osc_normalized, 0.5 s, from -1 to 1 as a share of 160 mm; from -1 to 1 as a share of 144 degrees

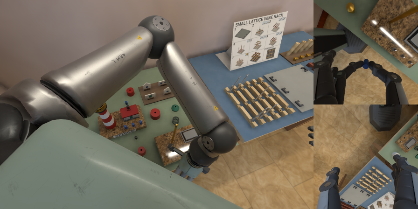R 425 -368 1165, 0 0 -100, 0 100 0, 126, tips 0 -75 145, 23 74 147, 0 74 147, -23 74 147. L 252 -37 909, -6 1 -100, 98 -20 -6, 9, tips 0 14 144, 23 -78 145, 0 -12 146, -23 -78 145. Base. Head 26 57. Camera 117 28 1531, 49 24 -84, 43 -90 0

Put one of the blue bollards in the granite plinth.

[0.000, 0.000, 0.000, 0.000, 0.000, 0.000, -1.00, 0.000, 0.000, 0.000, 0.000, 0.000, 0.000, 0.000, 0.000, 0.000, 0.000, 0.000, 0.000, 0.115, -0.132, 0.009, 0.000, 0.000, 0.003, 1.00, 0.000, 0.000, 0.000, 0.000, 0.000, 0.000, 0.000, 0.000, 0.000, 0.000, 0.000, 0.000, 0.000, 0.000, 0.000, 0.000, 0.000]
